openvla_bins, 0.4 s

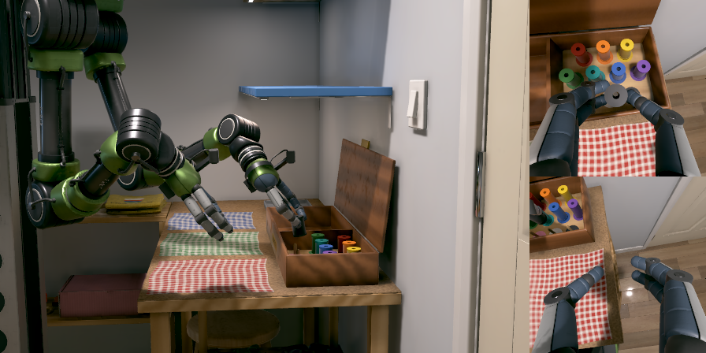R -80 93 1249, 62 78 11, 0 15 -99, 38, tips 0 -29 146, 12 27 146, -12 27 147. L 67 91 1430, 61 79 3, -14 15 -98, 21, tips 0 19 145, 12 -20 146, -12 -20 147. Base. Camera 410, -1 -99 -14

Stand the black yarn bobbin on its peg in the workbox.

128 128 128 128 128 128 77 128 128 128 128 128 128 128 128 128 131 139 111 131 125 145 13 128 128 128 128 128 128 128 128 128 128 128 128
